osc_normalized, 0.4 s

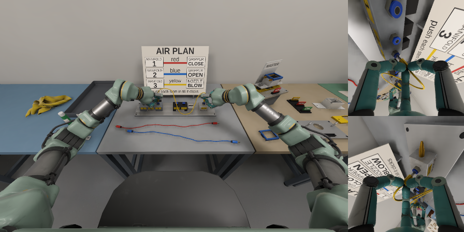R 655 -183 92, 67 43 -60, -71 61 -35, 8, tips 0 -14 132, 9 5 130, -10 6 132. L 655 97 93, 61 -45 -65, 76 55 34, 7, tips 0 13 132, 9 -4 131, -10 -7 133. Base. Head 0 46. Camera 107 0 516, 69 0 -72, 0 -100 0

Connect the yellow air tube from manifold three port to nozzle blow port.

[-0.005, 0.003, -0.044, 0.000, 0.000, 0.000, 0.92, 0.000, 0.000, 0.000, 0.000, 0.000, 0.000, 0.000, 0.000, 0.000, 0.005, -0.003, -0.045, 0.000, 0.000, 0.000, 0.95, 0.000, 0.000, 0.000, 0.000, 0.000, 0.000, 0.000, 0.000, 0.000, 0.000, 0.000, 0.000, 0.000, 0.000]
